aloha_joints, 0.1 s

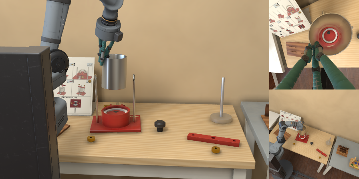R joints 8 35 7 112 10 68 76, 532 -152 317, 35 24 -91, 47 -88 -5, 9. Torso joints 812. Base. Camera -1084 -455 723, 95 10 -31, 10 -100 -1
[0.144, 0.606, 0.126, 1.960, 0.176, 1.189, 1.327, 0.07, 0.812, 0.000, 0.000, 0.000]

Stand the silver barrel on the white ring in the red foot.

[0.129, 0.630, 0.213, 2.076, 0.306, 0.992, 1.183, 0.00, 0.812, 0.000, 0.000, 0.000]
